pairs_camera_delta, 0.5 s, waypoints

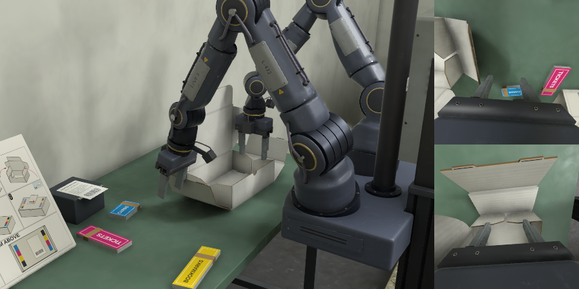R 113 27 1738, -1 94 35, 82 21 -54, 70. L -122 116 1441, -22 85 47, -57 28 -77, 60. Base. Camera 1483, 1 -94 -34

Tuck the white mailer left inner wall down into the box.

R: position x=+0 y=+5 z=+2 rotation rx=-0.2 ry=-0.2 rz=+0.2 grip=-1 | L: position x=+46 y=-38 z=+57 rotation rx=+0.0 ry=+0.0 rz=+0.2 | base forward=+0 left=+0 turn_left=+0.0
